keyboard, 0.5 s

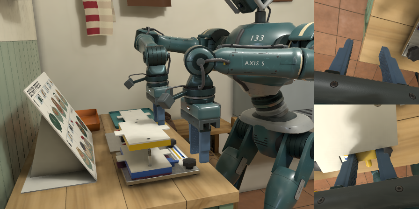R -3 270 888, 2 100 0, -27 1 96, 29. L 85 264 630, 0 100 0, -27 0 96, 43. Base. Camera 381, -1 23 97, 100 4 0

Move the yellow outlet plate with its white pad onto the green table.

R> d8 r1 w62 x29
